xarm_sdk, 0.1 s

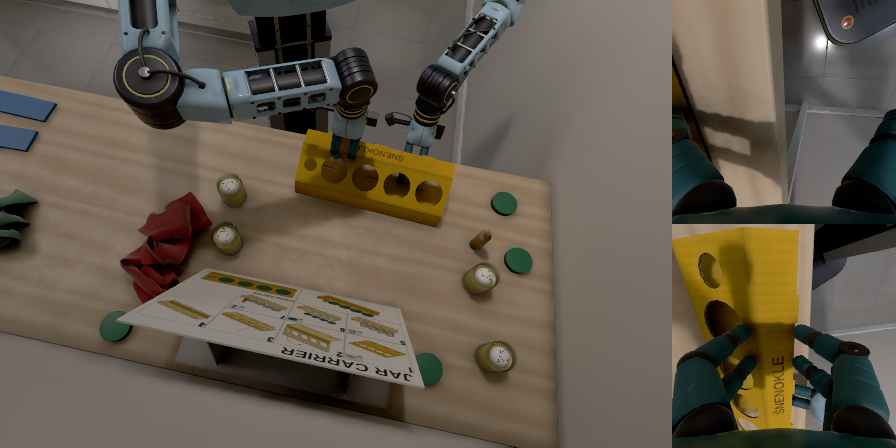R 321 40 962, -13 7 -99, -86 49 15, 41, tips 19 -40 131, 19 17 130, -19 17 130, -19 -38 131. L 337 212 832, 22 -13 -97, -84 48 -25, 112, tips 19 95 113, 19 -94 113, -19 -94 113, -19 95 113. Base. Camera 780 -145 1648, -36 14 -92, 27 96 4
right.set_servo_cartesian([321.1, 40.3, 962.0, 171.3, -0.1, -119.8])
right.set_gripper_position(309)
right.move_thumb(18.6, -40.3, 130.9)
right.move_index(18.6, 16.5, 130.1)
right.move_middle(-18.6, 16.9, 129.9)
right.move_ring(-18.6, -38.4, 130.6)
left.set_servo_cartesian([337.5, 211.7, 832.4, -165.5, 0.0, -119.8])
left.set_gripper_position(850)
left.move_thumb(18.5, 94.5, 112.9)
left.move_index(18.6, -94.1, 112.9)
left.move_middle(-18.6, -94.1, 112.9)
left.move_ring(-18.6, 94.5, 112.6)
base.move(0.0, 0.0, 0.0)

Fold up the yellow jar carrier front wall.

right.set_servo_cartesian([321.9, 40.8, 961.2, 171.1, -0.2, -119.8])
right.set_gripper_position(217)
right.move_thumb(18.6, -40.2, 130.6)
right.move_index(18.6, 3.6, 127.6)
right.move_middle(-18.6, 4.5, 127.4)
right.move_ring(-18.6, -36.6, 130.8)
left.set_servo_cartesian([334.2, 214.7, 820.9, -170.1, 0.1, -119.8])
left.move_thumb(18.5, 94.7, 113.0)
left.move_index(18.6, -87.0, 118.2)
left.move_middle(-18.6, -87.0, 118.2)
left.move_ring(-18.6, 94.1, 112.2)
base.move(0.0, 0.1, 0.0)
